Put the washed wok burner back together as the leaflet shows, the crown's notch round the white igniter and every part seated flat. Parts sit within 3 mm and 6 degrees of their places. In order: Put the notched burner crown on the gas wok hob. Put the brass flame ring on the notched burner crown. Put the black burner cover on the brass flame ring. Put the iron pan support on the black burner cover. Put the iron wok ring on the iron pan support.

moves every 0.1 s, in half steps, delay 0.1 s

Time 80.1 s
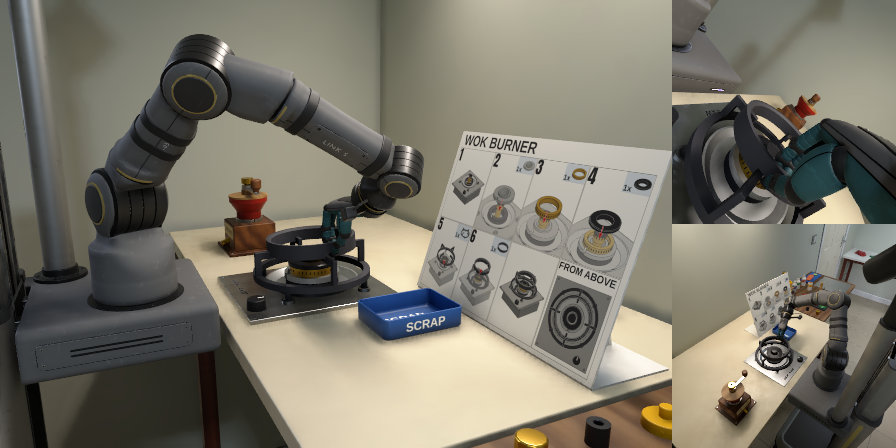C513 R498568487482595526445469577002t514530604i518545605m504545605e457497439

R502500500500500500500
hold
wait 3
R500498500
R500500500
R500502500
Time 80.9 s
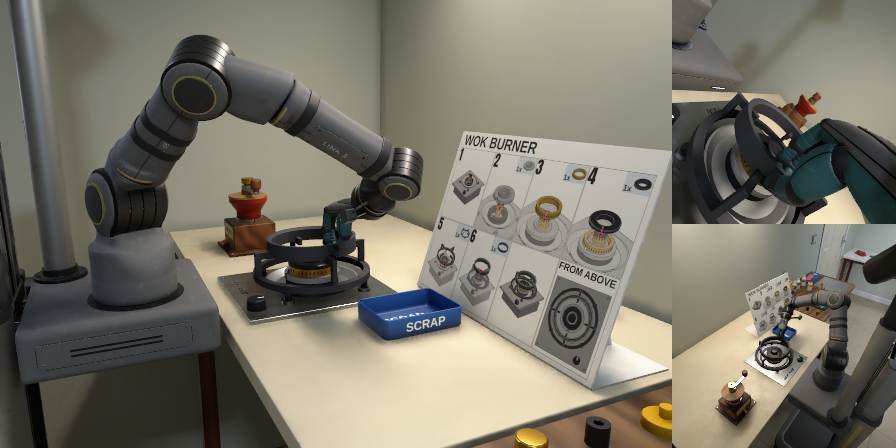C513 R499569487482595525445469577002t514530604i518545605m504545605e457497439

hold
hold
hold
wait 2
R500498500500500500500t502518493i498486493m500491494
Rt499500500i500499500m500499500
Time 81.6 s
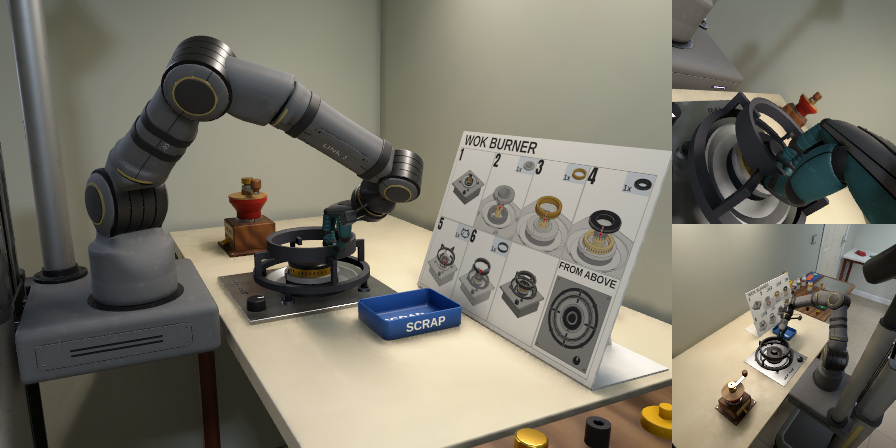C513 R499569487482595525445469577002t514530604i520545605m504545605e457497439

Rt500499500i498501500m500501500
Rt499500500i497502500m500502500
Rt500499499i499502499m500502499
Rt500499499i499502499m500503499
Rt499493499i500510500m500509500
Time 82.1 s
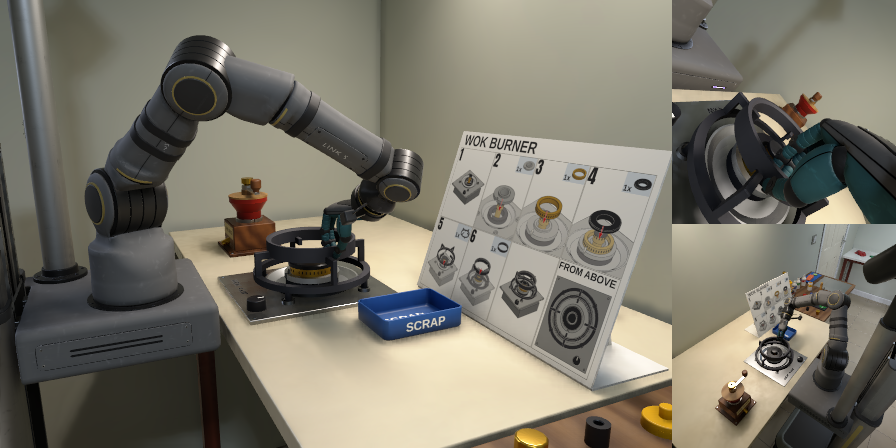C513 R499569487482595525445469577009t514527604i519548605m504548604e457497439

Rt499488500i499515500m500514501
Rt499484501i500518501m500517501
Rt499483500i499518500m500518500
Rt500482500i500517500m500518500
Rt500482500i500517500m500518500
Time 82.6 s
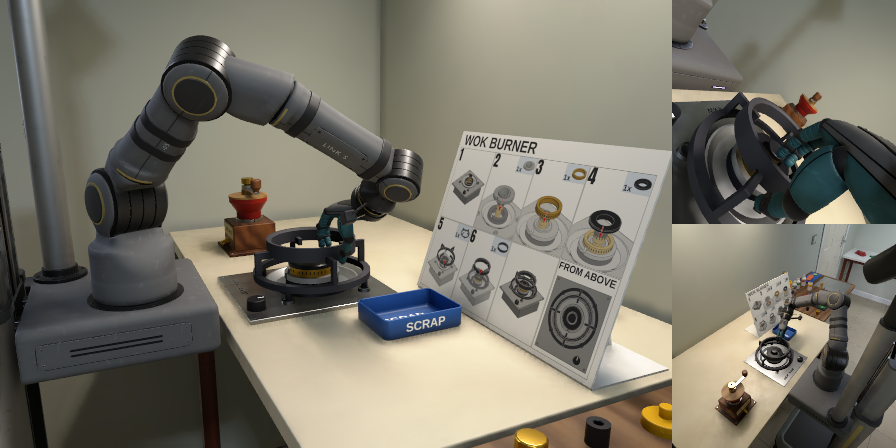C513 R499569487482595525445469577054t513506604i518573605m504572605e457497439

Rt500483498i500514499m499517500
Rt500490498i500509499
Rt500496499i500505499m500506500
hold
Rm500501500
R502498500
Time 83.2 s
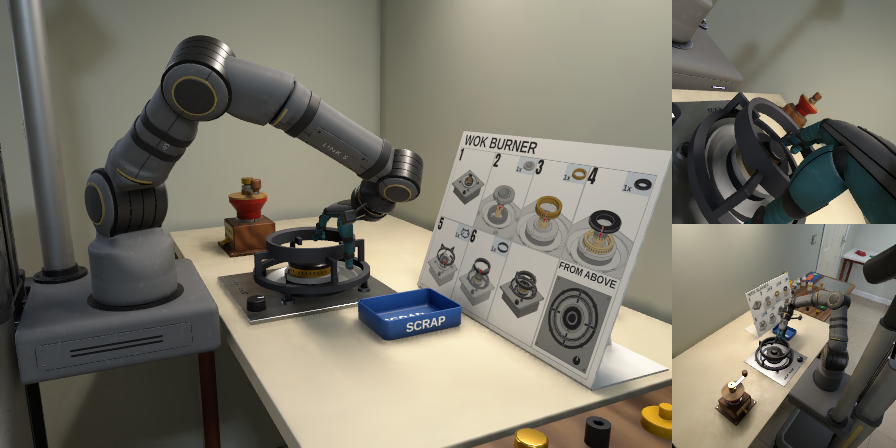C513 R499569487482595525445469577081t513490603i518589604m504589606e457497439

R500482500
R500454498
R487428497
R468410493
R446404488
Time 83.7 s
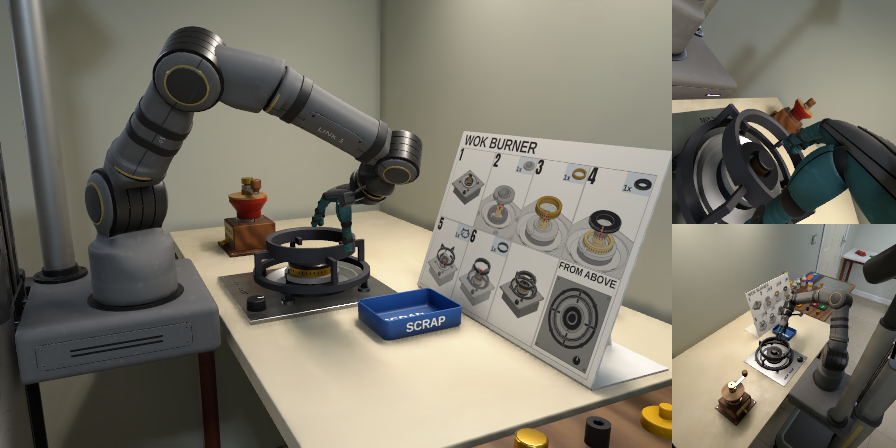C513 R496558487483595525445469578081t513490603i518589604m503590605e451492441

R432402482
R431414483
R440428487
R457450491
R478474495
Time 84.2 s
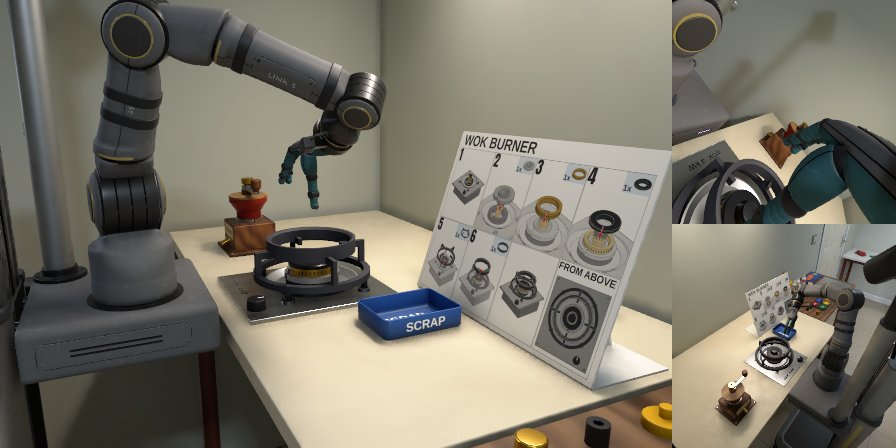C513 R483540483483595525445470578081t513490603i518589604m503590605e434479452

R493492497
hold
hold
hold
hold
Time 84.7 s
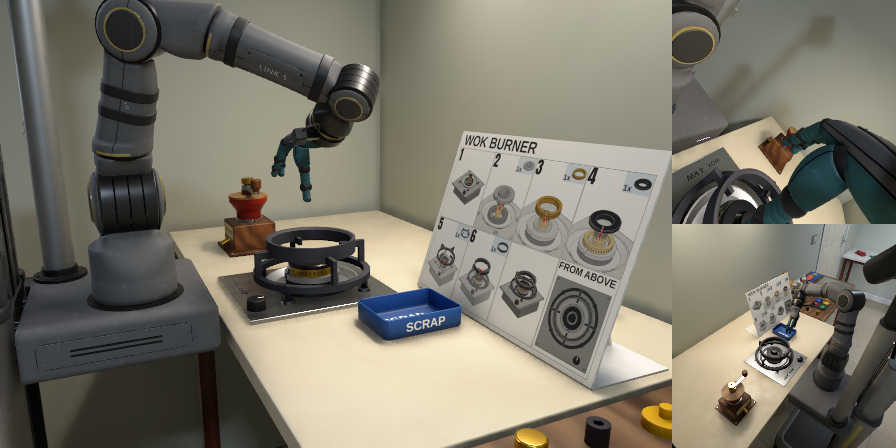C513 R481539483482595525445469577081t513490603i518589604m503590605e433479454

hold
hold
hold
hold
hold
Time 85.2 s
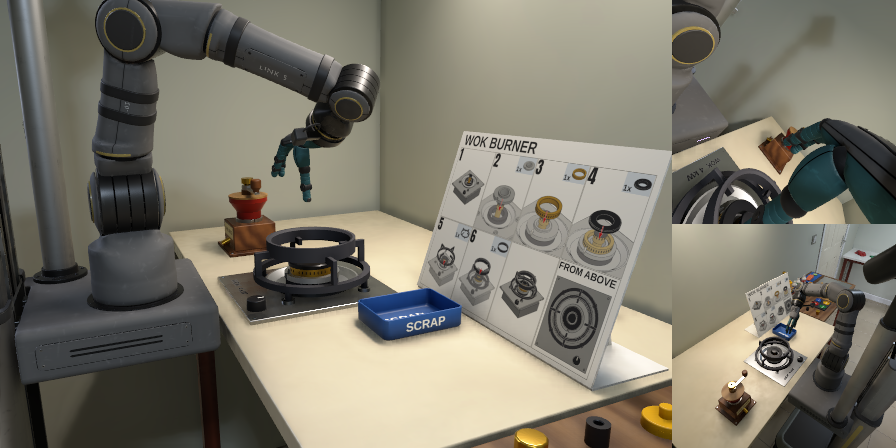C513 R482539483482595525445469577081t513490603i518589604m503590605e433479454

done
